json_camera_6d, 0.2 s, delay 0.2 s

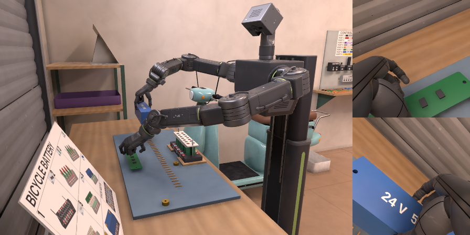R -167 -50 1290, 1 97 26, -95 9 -29, 35, tips 13 6 105, 13 70 105, 5 38 53, -9 36 47, -18 35 42. L -182 146 1062, -11 79 61, 96 -8 28, 38, tips 13 -4 98, 12 -73 97, 5 -36 63, -8 -34 56, -18 -33 50. Base. Camera 461, -1 -97 -26
{"right": {"position": [-0.167, -0.050, 1.290], "rotation": [0.307, 0.241, -0.921, -0.952, 0.086, -0.295], "gripper": 0.035, "thumb": [0.013, 0.006, 0.105], "index": [0.013, 0.070, 0.105], "middle": [0.005, 0.038, 0.053], "ring": [-0.009, 0.036, 0.047], "little": [-0.018, 0.035, 0.042]}, "left": {"position": [-0.182, 0.146, 1.062], "rotation": [-0.273, -0.611, 0.743, 0.955, -0.083, 0.283], "gripper": 0.038, "thumb": [0.013, -0.004, 0.098], "index": [0.012, -0.073, 0.097], "middle": [0.005, -0.036, 0.063], "ring": [-0.008, -0.034, 0.056], "little": [-0.018, -0.033, 0.050]}, "base": [0.000, 0.000, 0.000]}

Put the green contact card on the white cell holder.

{"right": {"position": [-0.167, -0.051, 1.290], "rotation": [0.307, 0.241, -0.921, -0.952, 0.086, -0.295], "gripper": 0.020, "thumb": [0.014, 0.025, 0.103], "index": [0.014, 0.051, 0.103], "middle": [0.005, 0.038, 0.053], "ring": [-0.009, 0.036, 0.047], "little": [-0.018, 0.035, 0.042]}, "left": {"position": [-0.182, 0.146, 1.061], "rotation": [-0.278, -0.611, 0.741, 0.954, -0.085, 0.288], "gripper": 0.030, "thumb": [0.013, -0.011, 0.095], "index": [0.013, -0.067, 0.096], "middle": [0.005, -0.036, 0.060], "ring": [-0.008, -0.034, 0.053], "little": [-0.018, -0.033, 0.049]}, "base": [0.000, 0.000, 0.000]}
